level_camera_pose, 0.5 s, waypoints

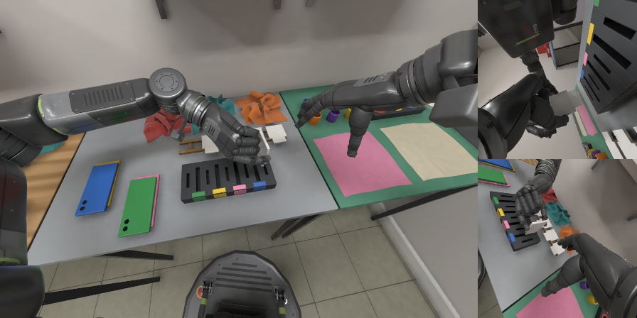R 173 253 223, 0 100 0, -70 0 71, 96, tips 15 -12 123, 21 106 124, 4 106 125, -13 107 122, -28 104 102. L 43 294 227, 87 46 18, -23 5 97, 34, tips 16 -13 124, 15 -80 125, 6 -45 63, -10 -43 56, -22 -42 51. Base. Head 5 42. Camera 407, -2 83 55, 100 2 0
R543563306500600500430500571096t500500500i500500500m500500500r500500500l500500500 L511573307587546518477505597034t500500500i500500500m500500500r500500500l500500500 B500500500 E500500

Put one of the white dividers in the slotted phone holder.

L514578305590541516483500599019t500476496i502522496r501500500
